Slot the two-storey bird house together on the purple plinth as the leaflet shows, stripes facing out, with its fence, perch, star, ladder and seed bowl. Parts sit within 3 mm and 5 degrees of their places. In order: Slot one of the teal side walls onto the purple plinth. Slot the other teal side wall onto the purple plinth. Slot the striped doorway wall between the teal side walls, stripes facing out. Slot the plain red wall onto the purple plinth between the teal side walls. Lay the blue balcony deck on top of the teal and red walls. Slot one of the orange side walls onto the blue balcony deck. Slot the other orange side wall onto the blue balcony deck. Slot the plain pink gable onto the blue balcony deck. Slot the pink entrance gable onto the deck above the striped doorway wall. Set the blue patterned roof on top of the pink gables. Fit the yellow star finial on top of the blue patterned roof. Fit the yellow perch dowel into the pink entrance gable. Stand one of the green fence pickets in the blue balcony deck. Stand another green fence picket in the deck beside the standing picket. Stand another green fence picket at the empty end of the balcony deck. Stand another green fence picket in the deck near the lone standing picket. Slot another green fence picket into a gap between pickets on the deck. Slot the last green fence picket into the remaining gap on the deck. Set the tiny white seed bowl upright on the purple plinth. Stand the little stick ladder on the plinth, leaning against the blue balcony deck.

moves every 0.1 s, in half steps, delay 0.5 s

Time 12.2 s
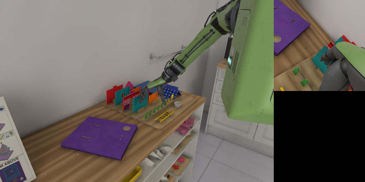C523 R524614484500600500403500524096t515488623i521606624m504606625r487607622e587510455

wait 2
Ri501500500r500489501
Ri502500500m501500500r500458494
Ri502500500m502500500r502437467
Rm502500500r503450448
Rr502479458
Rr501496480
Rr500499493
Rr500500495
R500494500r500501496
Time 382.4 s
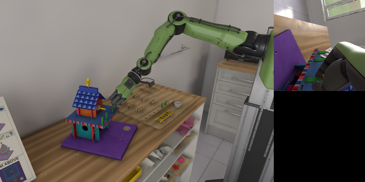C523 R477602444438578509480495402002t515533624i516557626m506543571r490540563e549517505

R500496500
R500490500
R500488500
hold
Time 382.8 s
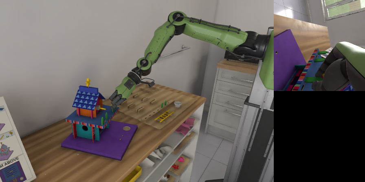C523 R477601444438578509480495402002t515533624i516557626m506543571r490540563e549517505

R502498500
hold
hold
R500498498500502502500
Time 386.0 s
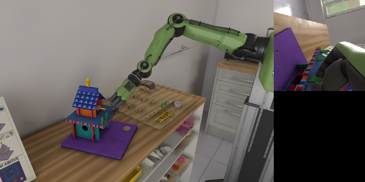C523 R477604444438578510478494403007t516530624i516560626m506543571r490540563e549520505

hold
R500498498
R500486498e500486498
R502470500e500470500
R502458502e500458502
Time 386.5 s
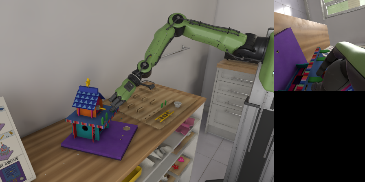C523 R477604444438578510478494403008t515530624i515563626m506543574r490540566e549520505

R502456502e500456502
R502464500e500462498
R500480500e500478498
hold
hold
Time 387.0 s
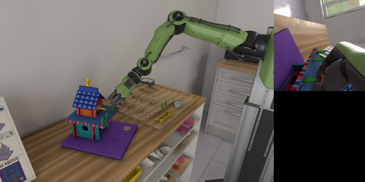C523 R477599443438578510478494403008t515530624i515563626m506543574r490540566e549517504

hold
hold
R495474491494498501500t500499500i500501500
R485450482490492499500t500498500
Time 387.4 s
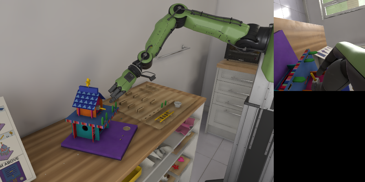C523 R477593444438578510478494403008t515530624i515563626m506543574r490540566e549509505

R483436482487482496500
R490436487487472494500t500499500
R504460499493468495500
R516490512499466494500
R523518521505464493500
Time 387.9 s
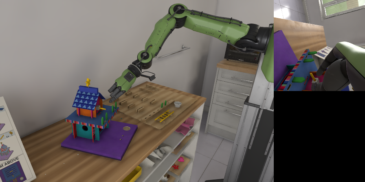C523 R477591443438578508478493403008t515530624i515563626m506543574r490540566e549509505

R527534525507464495500
R534546528508464497500
R538554531507466495500
R543558537507466495500
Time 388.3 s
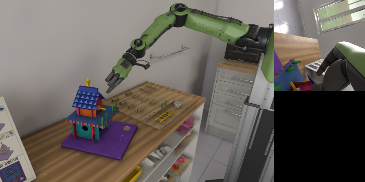C523 R475580440441580491496486401010t515529624i516564626m506544574r490540566e550509510

R546560540507464495500
R552564543505464495500
R556564545503464496500
R559564551503464496500
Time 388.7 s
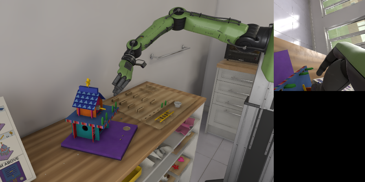C523 R481586444447583480522490403010t515529624i516564626m506544574r490540566e551514514

R562562554501464496500
R566558556499466496500
R566554556497468494500
R552538545497476496500
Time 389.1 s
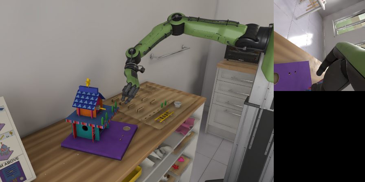C523 R491599453456585471546494412010t515529624i516564626m506544574r490540566e551520517

R536524529497484496500
R518510514500492498500
R506504503
hold
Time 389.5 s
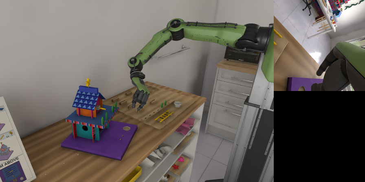C523 R505613464468586461568492427010t515529624i516564626m506544574r490540566e552527521

R500498500500500500500
R500498500
B499500500
B492500500
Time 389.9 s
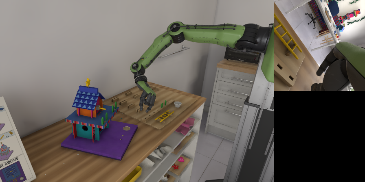C523 R513619471475586455577489437010t515529624i516564626m506544574r490540566e554530523

B479500500
B464500500
B452500500
B445500499
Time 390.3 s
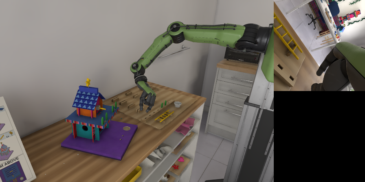C523 R513619471475586455577489437010t515529624i516564626m506544574r490540566e554530523

B441500499
B443500500
B449500500
B460500500
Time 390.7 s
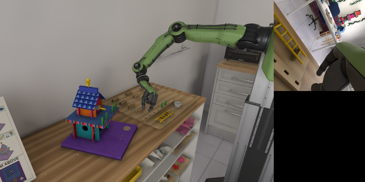C523 R518619477475586456577489437010t515529624i516564626m506544574r490540566e559530530

B473500500
B488500500
hold
hold
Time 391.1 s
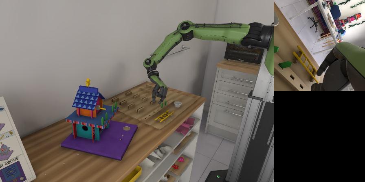C523 R533619498475586455577489437010t515529624i516564626m506544574r490540566e573530549

hold
hold
hold
hold
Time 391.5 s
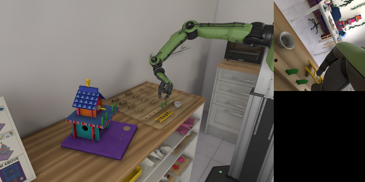C523 R541619508475586455577489437010t515529624i516564626m506544574r490540566e581530560

hold
hold
hold
hold
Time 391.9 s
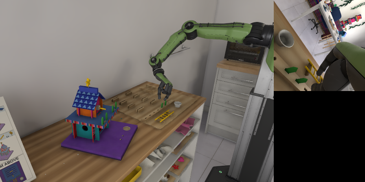C523 R540619507475586455577489437010t515529624i516564626m506544574r490540566e580530559

hold
hold
hold
hold
